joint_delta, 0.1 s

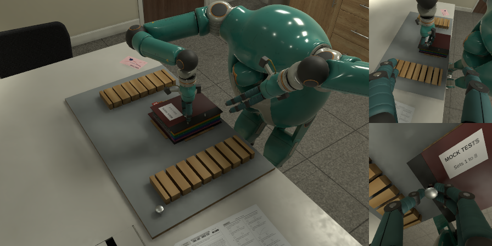R joints 91 53 -60 130 86 -98 -140, 358 -93 114, -1 1 -100, -57 -82 0, 17, tips 0 -18 145, 12 16 146, -12 16 146. L joints 89 111 -41 137 -33 55 -130, 325 144 328, 5 -71 -70, -100 -6 -1, 126, tips 0 75 145, 12 -74 147, -12 -74 147. Torso joints 407. Base. Camera 983 644 947, -47 -57 -67, -77 64 0

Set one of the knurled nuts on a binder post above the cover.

R488498490499482507496485t500511496i500490497m500492497 B500500500
